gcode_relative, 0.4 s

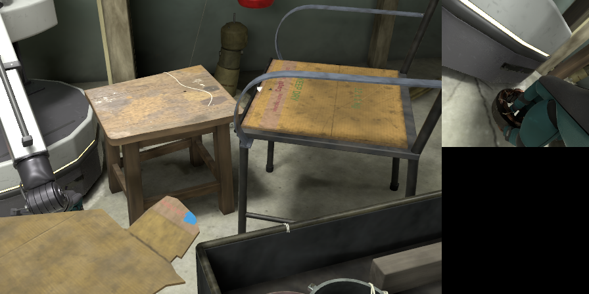R 415 -92 89, -9 10 -99, -64 76 14, 16, tips 14 30 122, 23 61 122, 3 62 123, -8 28 65, -17 31 56. Camera 1339 -636 939, -50 69 -53, 81 58 -1

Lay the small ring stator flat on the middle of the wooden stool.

G91 G1 X-0.7 Y0.2 Z39.9 A0.0 B0.0 C0.0 S0.5
M100 (ring) 0.1 1.1 -1.1
